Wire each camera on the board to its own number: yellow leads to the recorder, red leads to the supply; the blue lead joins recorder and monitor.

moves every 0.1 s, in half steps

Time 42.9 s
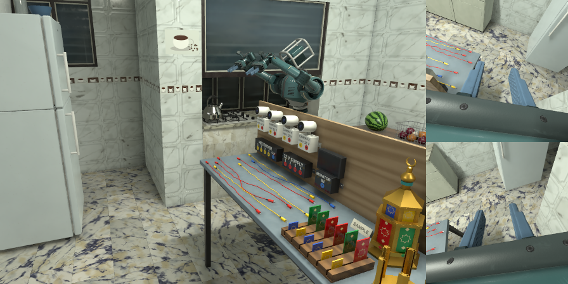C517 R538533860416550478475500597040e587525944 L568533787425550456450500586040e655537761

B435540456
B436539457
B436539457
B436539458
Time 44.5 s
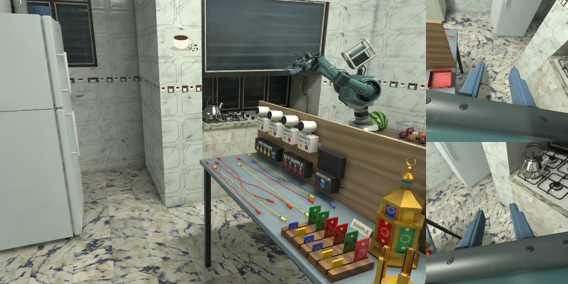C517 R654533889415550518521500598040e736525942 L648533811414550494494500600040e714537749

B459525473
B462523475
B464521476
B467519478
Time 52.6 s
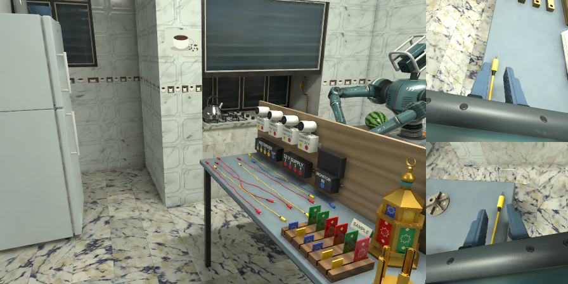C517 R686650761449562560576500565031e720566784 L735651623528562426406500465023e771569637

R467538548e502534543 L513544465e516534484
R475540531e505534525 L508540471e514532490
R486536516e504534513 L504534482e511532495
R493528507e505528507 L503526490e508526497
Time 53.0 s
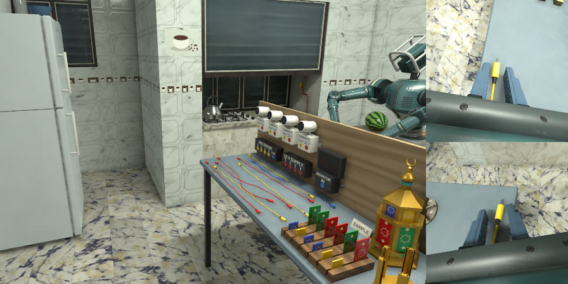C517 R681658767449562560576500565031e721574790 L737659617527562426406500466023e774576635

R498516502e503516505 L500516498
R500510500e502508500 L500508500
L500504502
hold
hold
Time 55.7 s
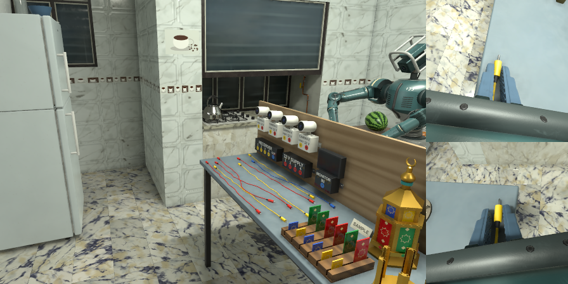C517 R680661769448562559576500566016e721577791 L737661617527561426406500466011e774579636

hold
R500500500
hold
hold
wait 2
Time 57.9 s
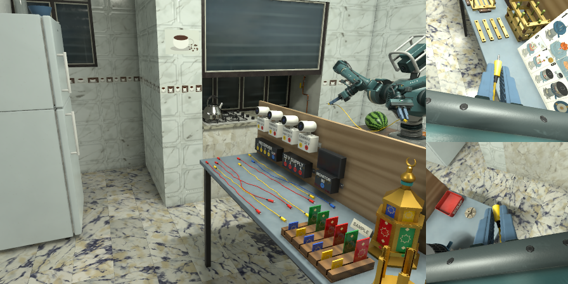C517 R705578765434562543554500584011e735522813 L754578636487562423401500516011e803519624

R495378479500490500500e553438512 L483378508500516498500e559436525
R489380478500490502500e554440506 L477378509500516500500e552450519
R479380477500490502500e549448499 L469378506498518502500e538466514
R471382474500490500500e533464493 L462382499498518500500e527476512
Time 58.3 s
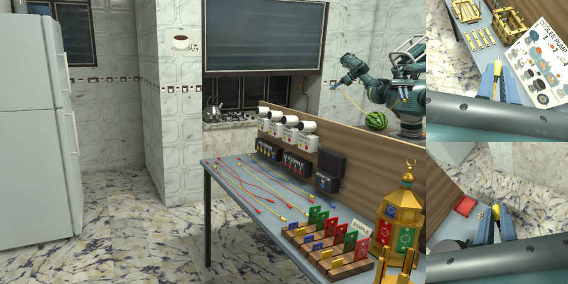C517 R702552761431562538548500588011e747509814 L748552638478562425404500528011e814508628

R462392470500490500500e518478486 L452390495500518500500e516480514
R458406472500490502500e511482481 L449404493500518500500e504484515
R465434479500492502500 L459432492498514502500e498490512
R476460486 L471460492498508502500
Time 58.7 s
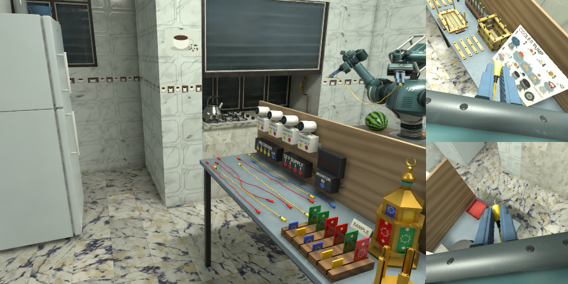C517 R694534755429562533543500590011e750504811 L739534636470562428408500539011e816505631

R487482494502498502500 L484482496
hold
hold
hold
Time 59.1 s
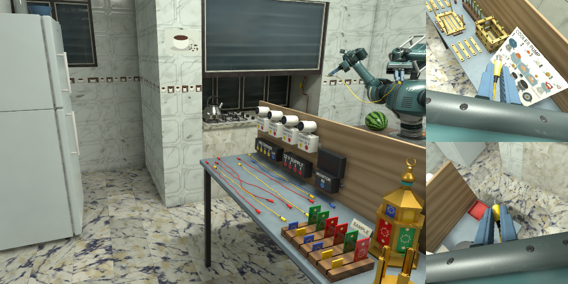C517 R693533755428561533542500591011e750504810 L738533636469561428408500540011e815505631

hold
L500500500
hold
hold
hold
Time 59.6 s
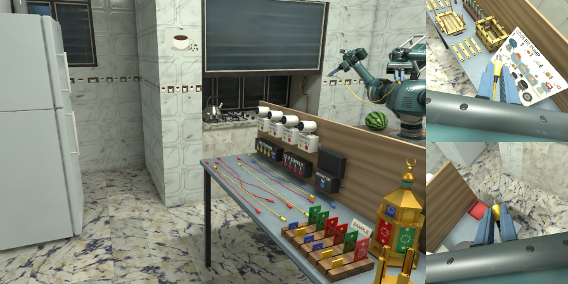C517 R693533755428561533542500591011e750504810 L738533636469562428408500539011e815505631

B500498500
B501496500
L500500502 B501494499
B502491499
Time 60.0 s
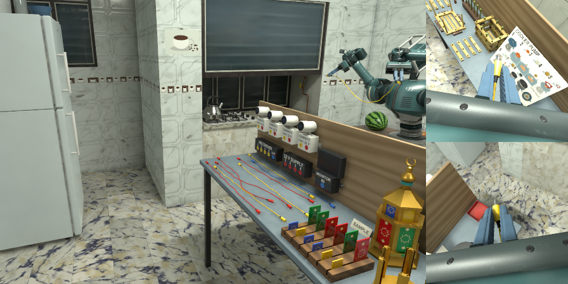C517 R692533756428561533542500591011e749504811 L737533637469562428408500540011e814505633

B502488499
B503486499
B503484498
B504482498
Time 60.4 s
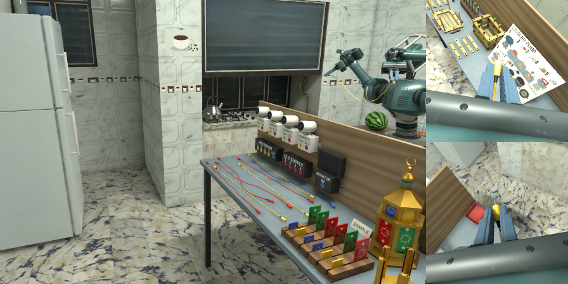C517 R689533762428561534543500590011e746504816 L734533643468562428408500540011e811505638

B504479498
B505477498
B505475498
B505473497
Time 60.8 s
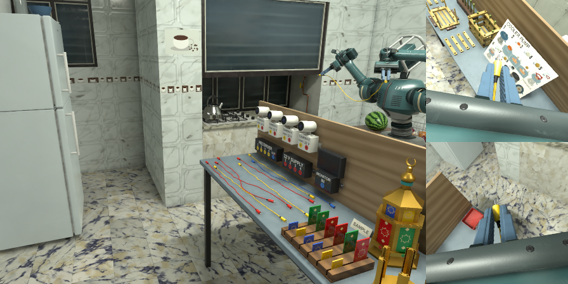C517 R684533771429561534543500590011e742504825 L728533652468562428409500540011e805505646

B505471497
B506470497
B507468497
B507466497
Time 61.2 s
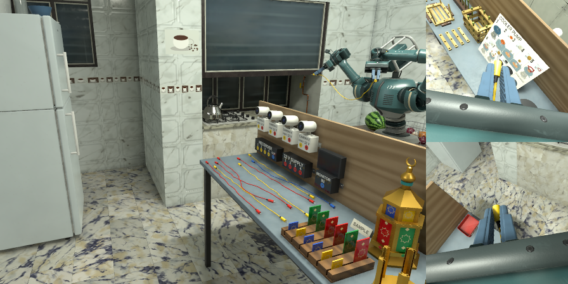C517 R678533784429561535544500590011e736504838 L720533664467562428409500541011e797505658

B507464497
B507464496
R500500500 B507463496
B507462496
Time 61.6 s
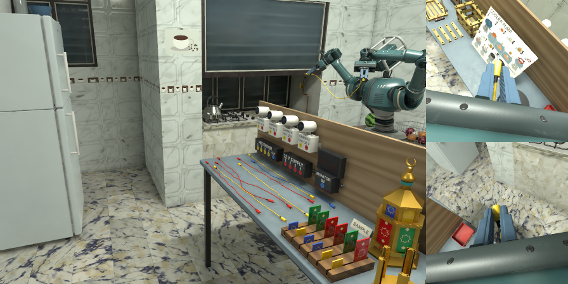C517 R670533799429561536545500589011e729504852 L711533679467562429409500542011e788505672

B508461497
B508460496
B508460496
B508460496
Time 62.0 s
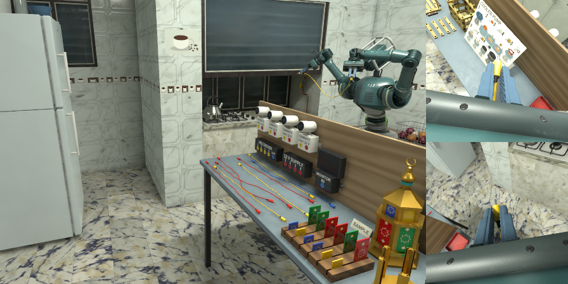C517 R662533816430561536546500589011e721504869 L702533696466562429410500543011e779505688

B508460496
B507459496
B508459496
B508460496
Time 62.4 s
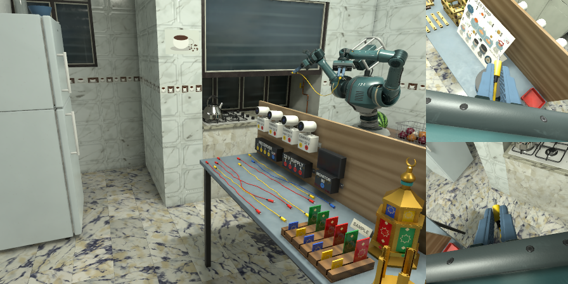C517 R654533834430561537547500588011e714504885 L693533713465561429410500544011e769505704

B508461496
B507461497
B507462497
B507463496
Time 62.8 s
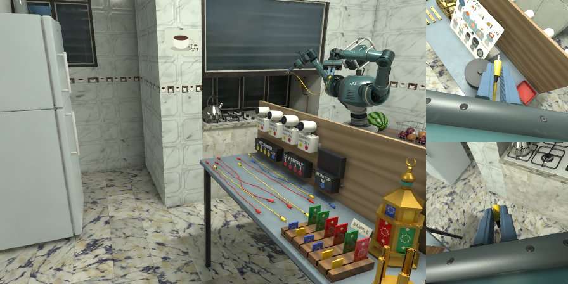C517 R646533851431561538548500588011e707504901 L684533729464562430411500545011e760505719

B507464496
B507466497
B507467497
B506468497
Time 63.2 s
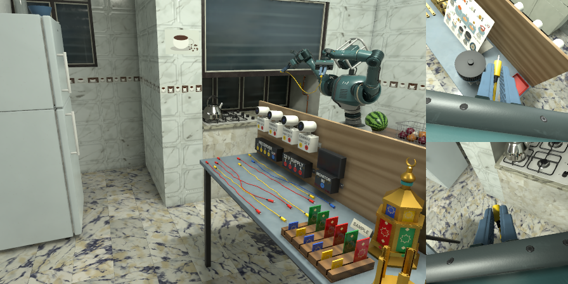C517 R640533866431561539549500587011e700504916 L676533744463562430411500546011e752505733

B506470497
B506472497
B505474498
B504476498
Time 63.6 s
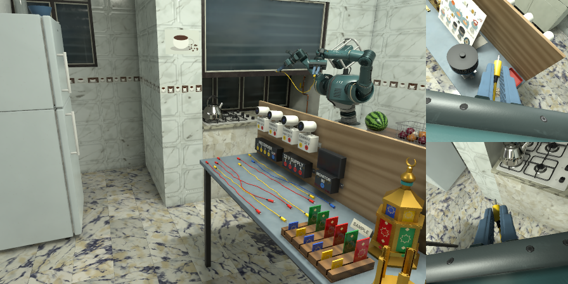C517 R634533878431561539550500587011e696504928 L669533756463562430412500547011e746505745

B504478498
B504480498
B504482498
B503485498
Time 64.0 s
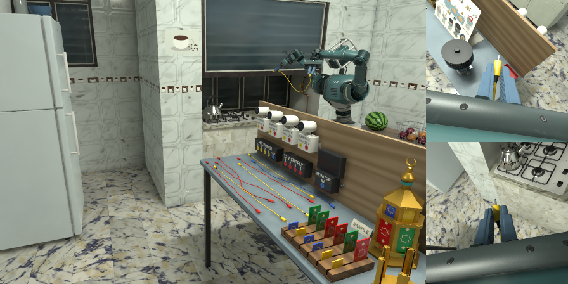C517 R630533887432561540550500587011e692504936 L665533765462561431412500548011e741505753

B503487499
B502490499
B501492499
B501495499
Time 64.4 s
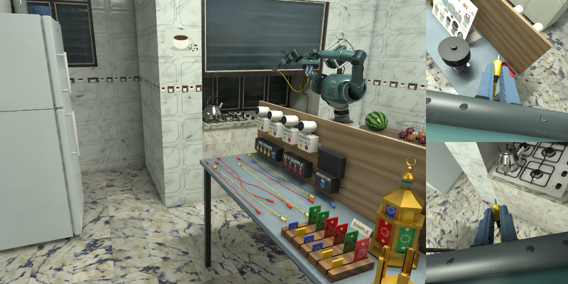C517 R629533892432561540551500586011e690504941 L662533769462562431412500548011e739505757

B501497500
hold
B503499502
B506497503
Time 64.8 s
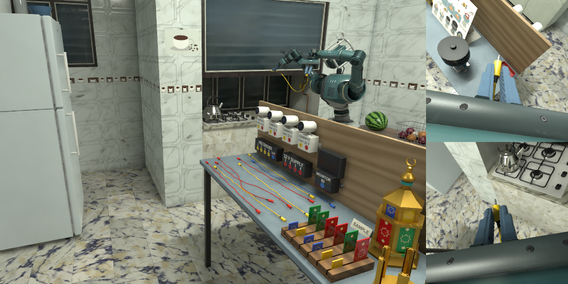C517 R628533892432561540550500586011e690504941 L662533770462561431412500548011e738505758

B509495504
B512493505
B516491507
B519489509
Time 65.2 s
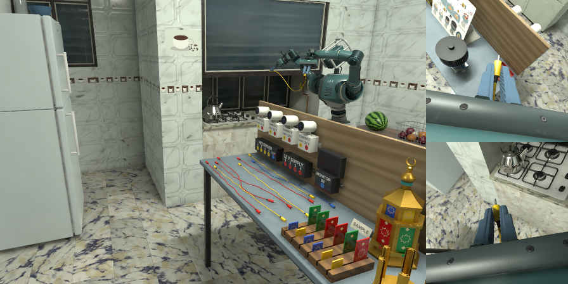C517 R622533892431561539549500587011e683504942 L658533770463561430411500546011e734505759

B522488510
B524487511
B527485512
B530484514
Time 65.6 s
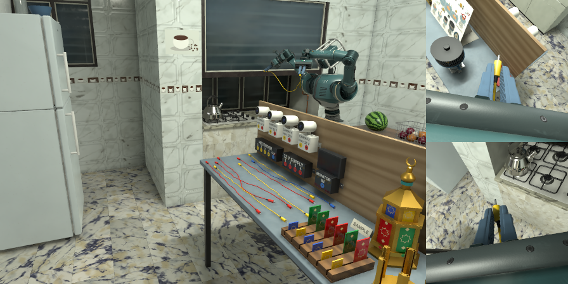C517 R610533890430561536546500589011e669504942 L650533769466562429410500543011e726505761

B534482515
B536481517
B538479518
B541478519
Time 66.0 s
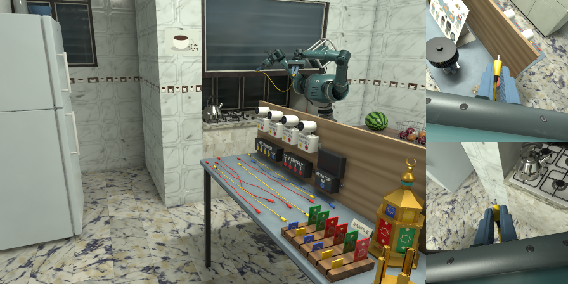C517 R592533886428561533542500591011e648504941 L637533768469562427408500539011e715505764

B544477520
B546476521
B548475522
B551473523
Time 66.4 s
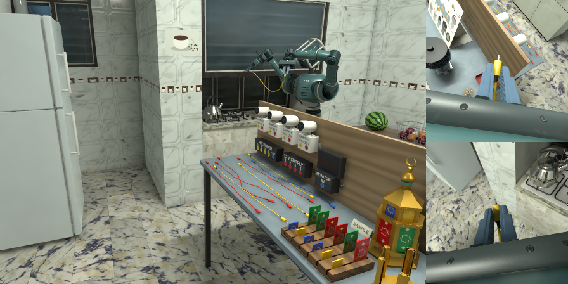C517 R569533881426561528536500593011e622504939 L622533765474562426406500533011e699505766

B553472524
B555471525
B556471525
B558470526
